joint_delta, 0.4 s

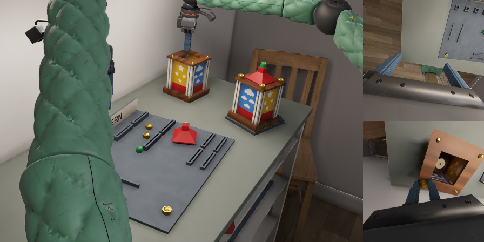R joints 114 40 -123 55 -66 87 165, 984 -527 165, 0 0 -100, -40 91 0, 22. L joints 118 59 -90 105 111 -109 49, 687 361 340, 0 0 -100, 0 -100 0, 110. Torso joints 530. Base. Camera 216 852 709, 42 -77 -48, -85 -52 8

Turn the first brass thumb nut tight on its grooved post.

R470513571499451523169511 B500500500
